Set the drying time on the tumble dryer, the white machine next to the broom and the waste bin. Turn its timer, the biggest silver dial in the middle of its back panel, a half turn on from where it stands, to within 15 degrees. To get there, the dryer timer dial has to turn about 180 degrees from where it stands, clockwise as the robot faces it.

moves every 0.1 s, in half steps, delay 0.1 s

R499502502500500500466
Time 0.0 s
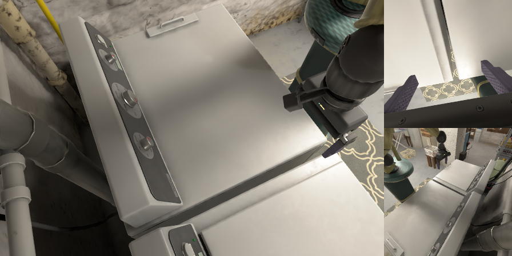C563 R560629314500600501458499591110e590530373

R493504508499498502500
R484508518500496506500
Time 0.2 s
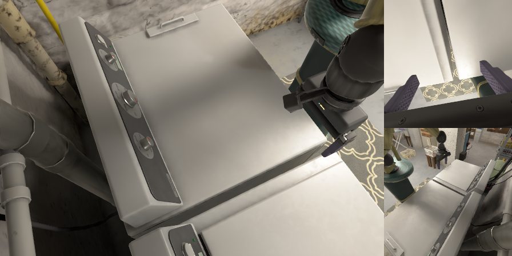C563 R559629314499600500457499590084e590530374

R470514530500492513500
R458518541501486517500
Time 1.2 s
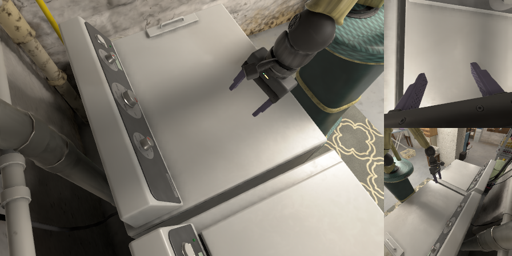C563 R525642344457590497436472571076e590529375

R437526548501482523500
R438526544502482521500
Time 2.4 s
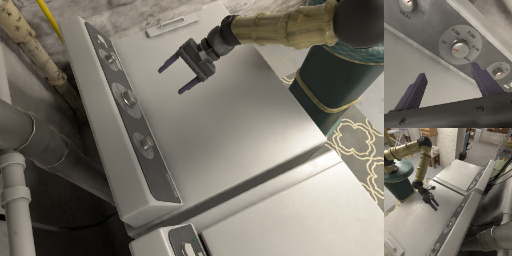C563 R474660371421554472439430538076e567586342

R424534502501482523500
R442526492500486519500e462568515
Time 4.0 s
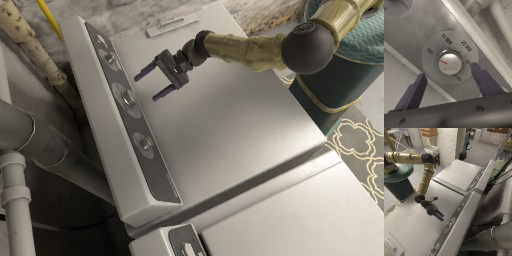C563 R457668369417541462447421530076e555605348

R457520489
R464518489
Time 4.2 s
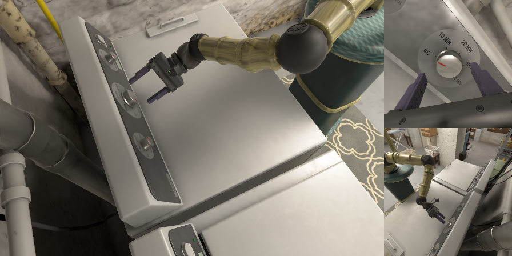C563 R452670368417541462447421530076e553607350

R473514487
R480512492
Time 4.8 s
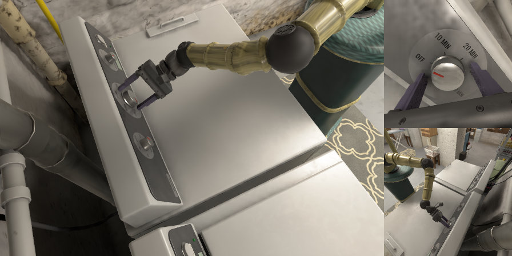C563 R445673365417541462447421530076e550609352

hold
hold
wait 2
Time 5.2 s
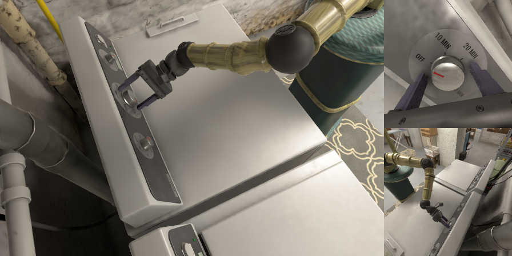C563 R446673365417541462447421530076e550609352

R501500503
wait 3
R502502501500500500460
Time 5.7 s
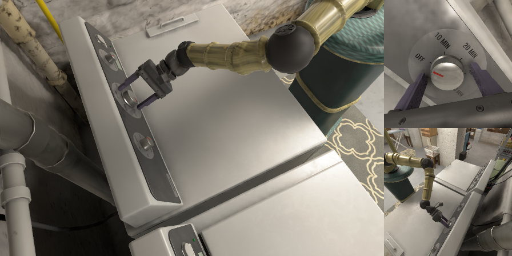C563 R445673365417541462447421530076e550609352

R502502501500500500460
R502502501500500500460
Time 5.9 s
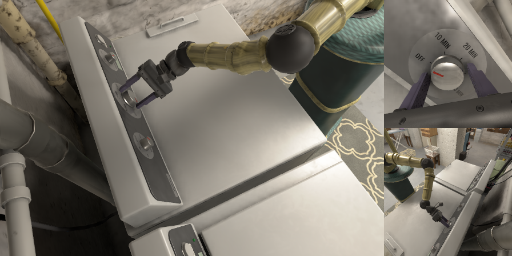C563 R446673365417541462447421530055e550609352

R500500500500500500490
R500500500489504495490e497492503
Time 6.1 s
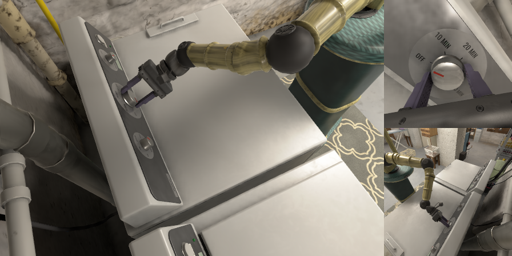C563 R446673365417541462447421530056e550609352

R500500500473512487490
R500500500450524478500
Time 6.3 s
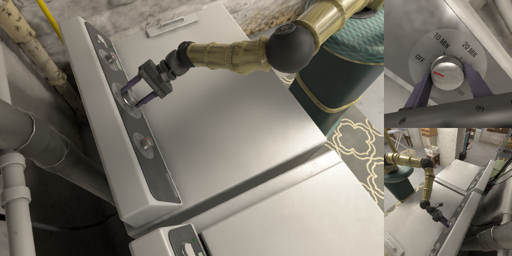C563 R446673365417541462445426540056e549607353

R500500500428534467500
R500500500416540461500
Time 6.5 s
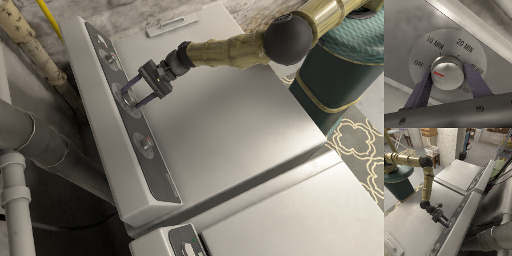C563 R446673365417541462444446563056e546601357

R499498502414542461500e464436554
R499498502414542461500
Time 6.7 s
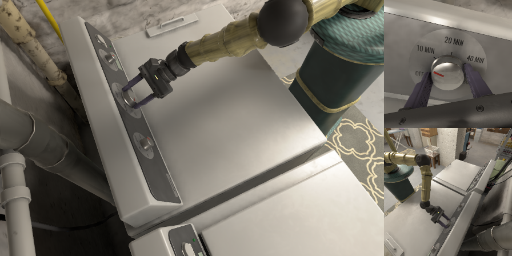C563 R446673365417541462450478584056e542594362

R497498501412542460500
R497498503412542460500
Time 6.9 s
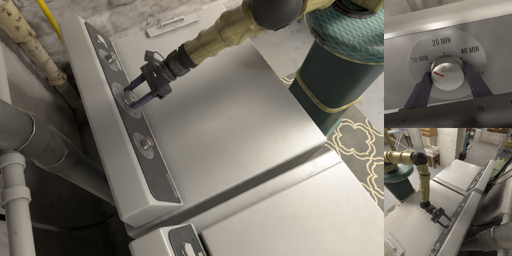C563 R446673365417541462464513592056e539588369

R497498503412542460500e470460568
R497498503411544462500
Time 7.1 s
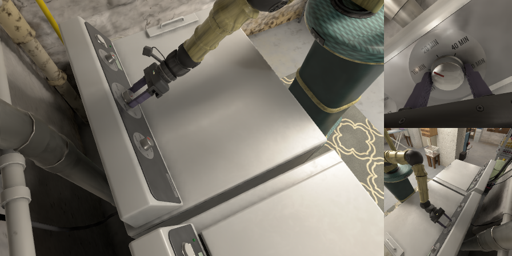C563 R446673365417541461483547587056e535584376

R496498505411544462500
R496498505411544462500
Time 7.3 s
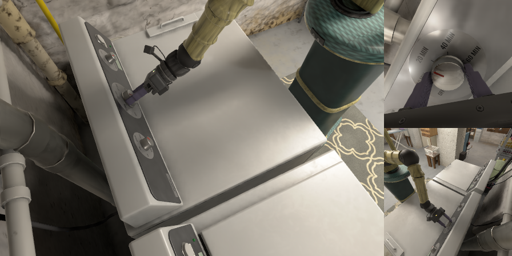C563 R446673365417541462505573568056e532582384

R496498505411544462500e477484575
R496498507411544462500
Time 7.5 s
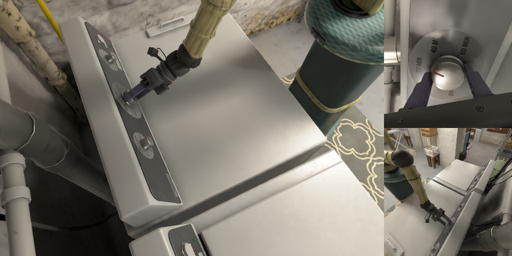C563 R446673365417541462526589538056e529580392

R496498507413542463500
R496498507423538466500
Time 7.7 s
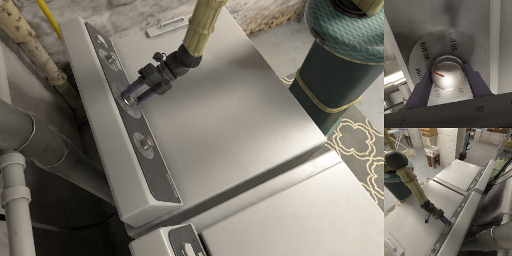C563 R446673365418541461543590504056e527580401

R496498507439532473500e490500551
R496498507461520484500e496500528
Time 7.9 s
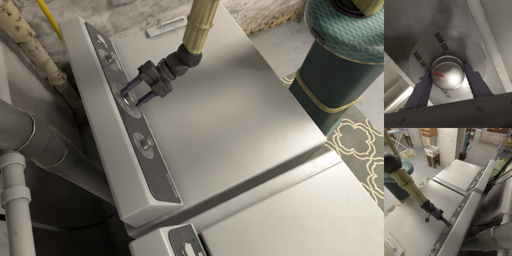C563 R446673365418541461552583478056e526580407

R496498505483510495500e498500512
hold
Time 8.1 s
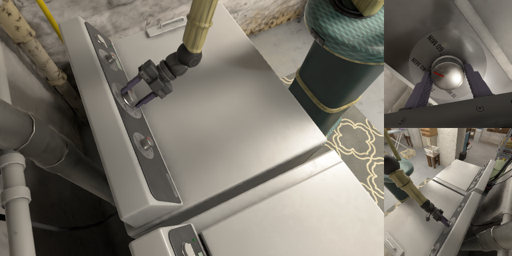C563 R446673365418541461554579470056e525581408

R496498505499502502500
hold
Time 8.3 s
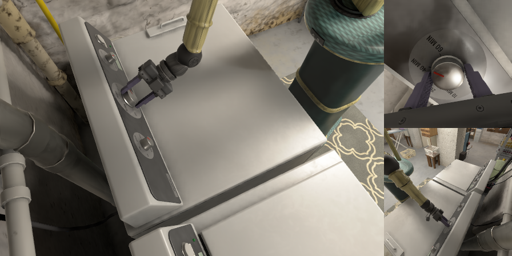C563 R446673365418541461554579470056e525581408

R496498507499502502527
hold
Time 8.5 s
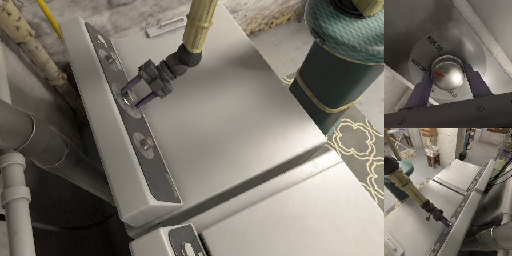C563 R446673365417541461554579469062e525581408

hold
R503504499
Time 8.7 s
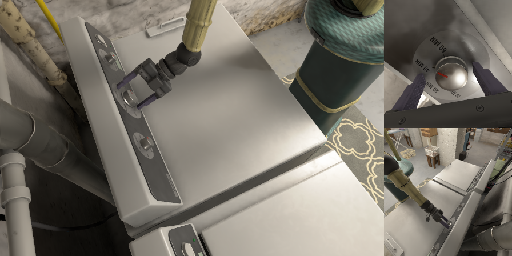C563 R445673366417541462553579469083e525581409

R513500500
R526492510
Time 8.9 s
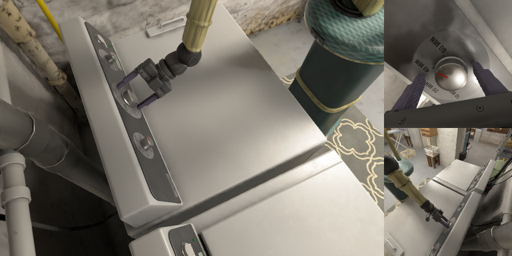C563 R446673365417541462553579469083e526580409

R545480522
R564468530
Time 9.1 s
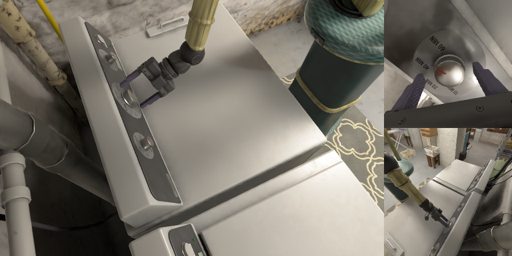C563 R451671368417541462553579469083e527577410

R575464534
R577464534e526440517
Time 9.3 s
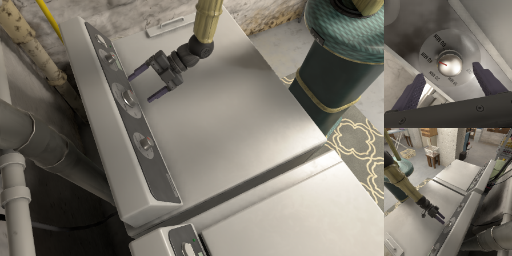C563 R459666371417541462553579469083e529570412

R568470531
R551478524
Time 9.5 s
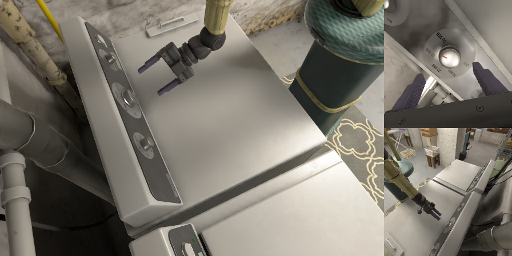C563 R466663375417541462553579469083e531565414

R533486514
hold
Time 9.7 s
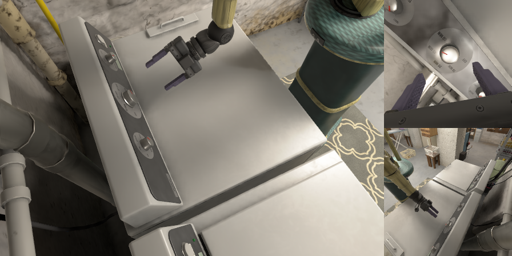C563 R470661377417541462553579469083e533562415

R502500501
hold
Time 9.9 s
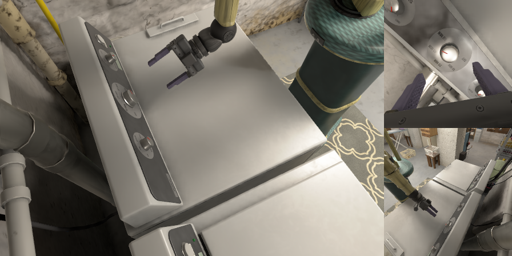C563 R471661377417541462553579469083e533562415

hold
hold
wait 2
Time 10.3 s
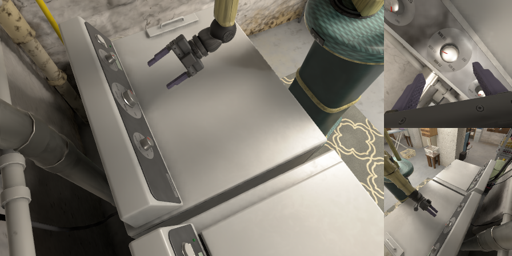C563 R470661377417541462553579469083e533562415

hold
hold
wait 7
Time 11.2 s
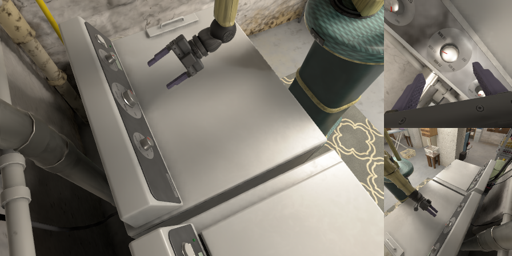C563 R470661377417541462553579469083e533562415

done
